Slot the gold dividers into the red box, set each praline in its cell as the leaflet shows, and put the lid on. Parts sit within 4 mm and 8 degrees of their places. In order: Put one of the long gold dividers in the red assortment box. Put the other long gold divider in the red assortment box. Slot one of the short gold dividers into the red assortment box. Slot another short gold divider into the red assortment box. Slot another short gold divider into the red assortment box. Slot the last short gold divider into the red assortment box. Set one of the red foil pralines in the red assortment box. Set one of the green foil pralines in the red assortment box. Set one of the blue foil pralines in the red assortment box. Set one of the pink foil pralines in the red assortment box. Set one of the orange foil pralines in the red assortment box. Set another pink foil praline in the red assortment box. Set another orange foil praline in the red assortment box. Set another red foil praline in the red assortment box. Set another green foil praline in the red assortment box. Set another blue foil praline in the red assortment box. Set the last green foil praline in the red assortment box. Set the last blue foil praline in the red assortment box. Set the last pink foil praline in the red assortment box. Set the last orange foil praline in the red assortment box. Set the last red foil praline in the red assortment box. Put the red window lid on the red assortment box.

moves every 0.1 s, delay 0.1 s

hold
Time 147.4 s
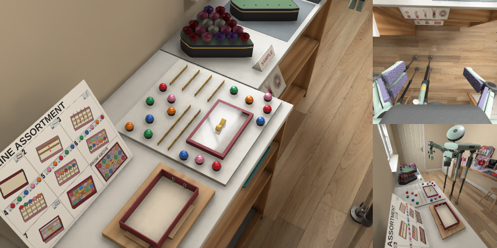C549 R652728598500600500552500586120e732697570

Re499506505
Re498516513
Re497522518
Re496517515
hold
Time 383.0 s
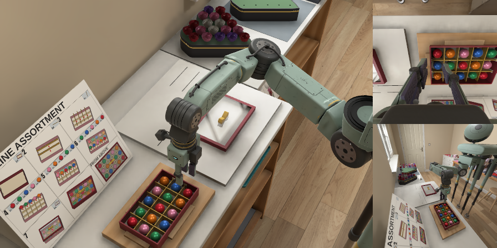C549 R498767442500600499443499418035e553720511

R511500525501518499500
R511500525500518499500
R512500525500518499500
R512500525500518500500
R511500525500518500500e523498513
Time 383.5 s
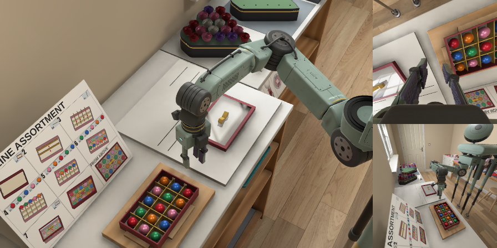C549 R504767456500600500418500442035e565720519

R511500526500518500500e524496512
R511500525500518499500e524495511
R512500525500518499500e523499510
R512500525500518500500e523500509
R512500526500518500500e523499508
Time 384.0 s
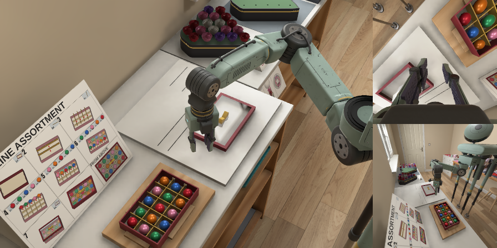C549 R510767470500600500404500473035e578718526

R512500525501518500500e524498508
R512500525501518499500e523498507
R511500525500518499500e523498506
R511500525500518500500
R512500525500518500500
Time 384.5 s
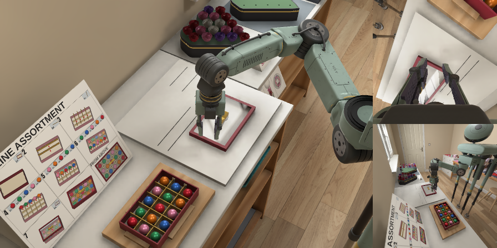C549 R516767483500600500400500507035e592718530

R512500525500518500500
R511500526500519500500
R512501527500518500500e523498502
R513502529500516499500e525497502
R515503532500515499500e525499501
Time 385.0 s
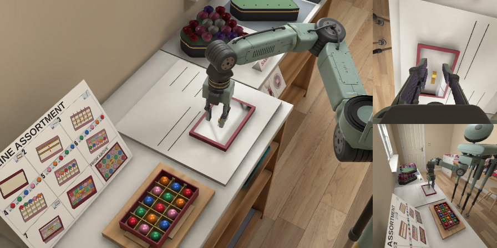C549 R523767498500600500408500540035e605718532

R514505530501510500500
R512507526501505500500
R508509517500502500500
R504511509
R501509503
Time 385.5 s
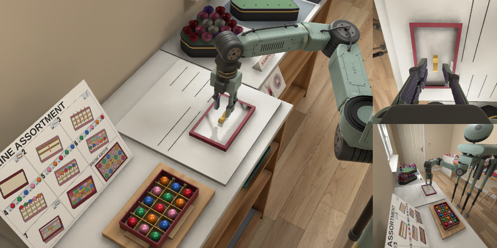C549 R529770510500600499414500552035e616721533

R500506501
hold
R500501500
hold
hold
R501505501
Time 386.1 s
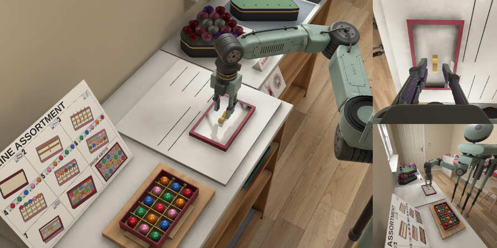C549 R529773511500600500414500552035e617722533

R501512503
R501518504e504507501
R502519503e502506500
R502515501
R500510500
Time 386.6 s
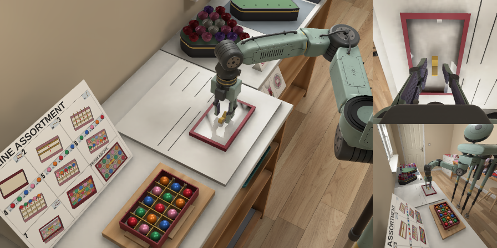C549 R530780512500600500414500551035e618725533

R500505500
hold
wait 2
R500499500500500500474
hold
hold
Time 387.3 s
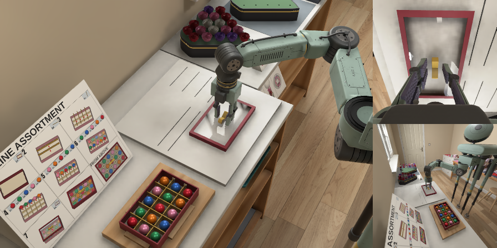C549 R530782512500600500414500551035e618727534

hold
hold
hold
hold
hold
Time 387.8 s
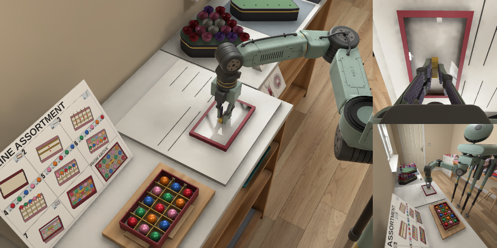C549 R530782512500600500414500551014e618727533

R500496500500500500490
R500489500
R499481499
R498474498
R497472495e494482498
R495473491
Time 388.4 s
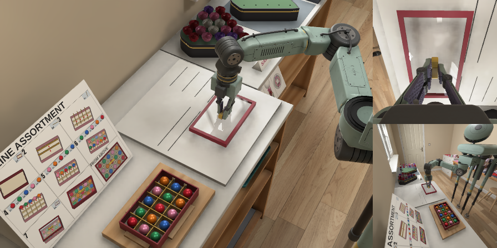C549 R530774512500600500414500551013e617723533

R492476487
R490480483
R488484479
R485487474e478489497
R483492470e473488495
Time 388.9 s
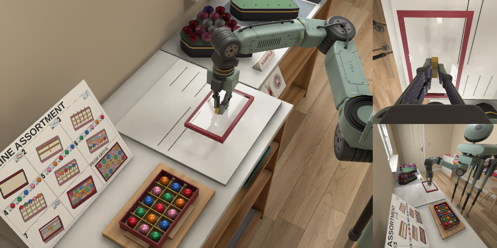C549 R525762504500600500414500552013e610716532

R481496466e469490494
R478498461500501500500e464492493
R475499455e458493490
R473500453e456493487
R472500452e455492483
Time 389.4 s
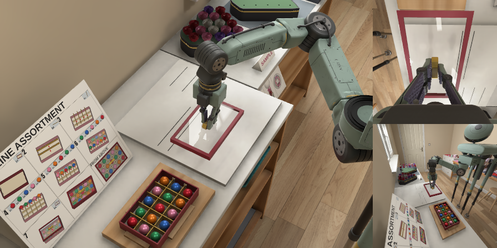C549 R514760484500600500415500552013e592710529

R473500451e455493480
R473500451e455495477
R473499453e457496475
R473500453e458497472
R473500452e460497470
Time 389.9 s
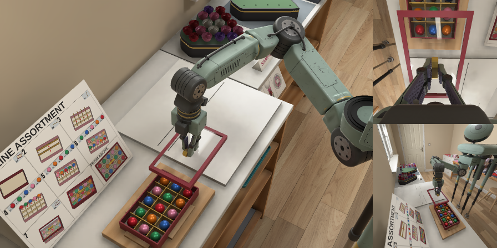C549 R499760458501600500415501552013e567707517

R473500452e460498466
R474500455e465499466
R476502458500501501500e469501467
R479504463e474502470
R484506472e481503477
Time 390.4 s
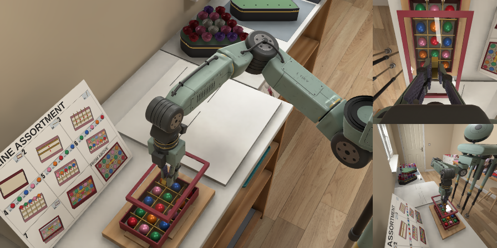C549 R485760433501600500415500553013e546706499

R489507483e489504486
R495507492
R499507498
R500506500
R500504501
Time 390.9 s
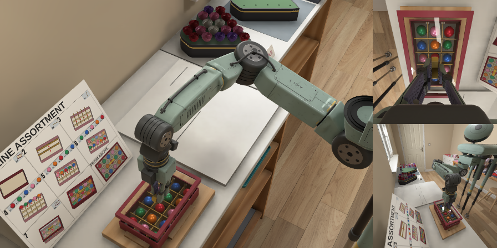C549 R480764425500600500415500553013e540708492

hold
hold
hold
R500501500
R499503501499500499500
R499505501498500499500
